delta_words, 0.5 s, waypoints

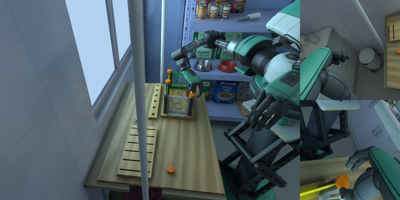R 232 555 832, 2 100 -2, 66 -3 -75, 45, tips 15 17 124, 24 77 125, 6 77 125, -10 40 62, -22 40 56. L 316 336 386, 0 100 0, 90 0 44, 96, tips 15 12 123, 21 -106 124, 4 -106 125, -13 -107 122, -28 -104 102. Base. Camera 754, -1 59 81, 100 1 0

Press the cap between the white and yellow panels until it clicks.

R right 17 up 2 near 19 tipaway 0 open 1t500500500i500500500m501501500r500500504l501499504 L right 1 B500500500
